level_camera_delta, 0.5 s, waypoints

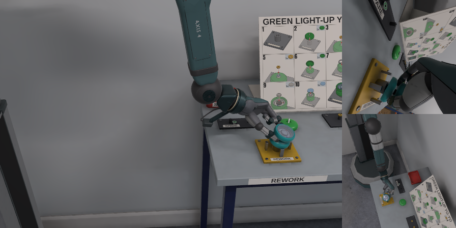R 273 569 797, 64 59 -49, 61 0 80, 16, tips 15 26 124, 15 69 125, 6 45 63. Camera 627, -1 53 85, 100 2 0

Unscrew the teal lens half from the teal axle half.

R502503501500500501486t501509498i501493499m500499503
